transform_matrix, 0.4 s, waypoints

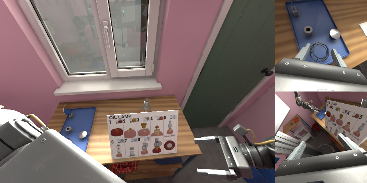R 348 -90 1136, -26 81 -53, 96 15 -24, 110. L 150 612 860, 66 2 -75, 4 -100 0, 70. Base. Camera 123 40 1575, 64 35 -68, 48 -88 0
right matrix: 0.118 0.959 -0.257 0.348 0.567 0.148 0.810 -0.090 0.815 -0.242 -0.527 1.136; gripper: 0.110
left matrix: 0.754 0.036 0.655 0.150 0.027 -0.999 0.024 0.612 0.656 -0.001 -0.755 0.860; gripper: 0.070
base: 0.000 0.000 0.000

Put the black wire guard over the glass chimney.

right matrix: 0.119 0.959 -0.257 0.348 0.567 0.147 0.810 -0.090 0.815 -0.242 -0.526 1.136
left matrix: 0.755 0.037 0.654 0.150 0.027 -0.999 0.025 0.611 0.655 -0.001 -0.756 0.859; gripper: 0.030
